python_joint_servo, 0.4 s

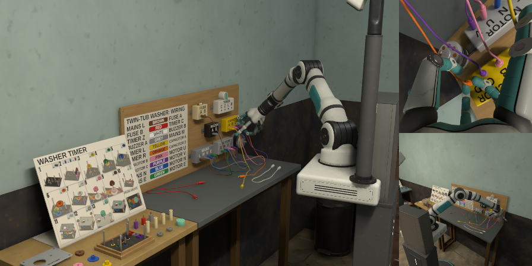R joints 51 47 74 57 39 -79, 648 -521 157, 72 -5 -69, 67 -19 72, 24, tips 0 -21 133, 113 -37 129, 12 16 132, -10 17 132, -112 -36 130. Torso joints 643. Base. Camera -256 1889 721, 42 -88 -22, -90 -43 0
arm.servo_j([0.893, 0.815, 1.292, 0.995, 0.683, -1.372])
arm.gripper.move(0.024)
arm.move_thumb(0.000, -0.021, 0.133)
arm.move_index(0.113, -0.037, 0.129)
arm.move_middle(0.012, 0.016, 0.132)
arm.move_ring(-0.010, 0.017, 0.132)
arm.move_little(-0.112, -0.036, 0.130)
torso.move(0.643)
base.move(0.000, 0.000, 0.000)

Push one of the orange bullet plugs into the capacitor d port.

arm.servo_j([0.895, 0.812, 1.305, 1.007, 0.677, -1.391])
arm.gripper.move(0.057)
arm.move_thumb(0.000, -0.029, 0.133)
arm.move_middle(-0.001, 0.043, 0.128)
arm.move_ring(0.000, 0.044, 0.129)
arm.move_little(-0.113, -0.037, 0.130)
